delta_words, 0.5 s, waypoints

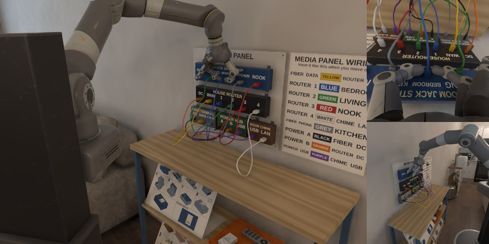R 170 241 1247, 22 94 27, -72 -3 69, 17, tips 0 -21 158, 30 125 157, 0 19 160, -30 126 155. Base. Camera 582, -1 33 95, 100 3 0

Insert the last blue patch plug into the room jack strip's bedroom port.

R left 14 up 35 near 13 tipright 1 open 4t500498500i500502499m500503500r500499501 B500500500
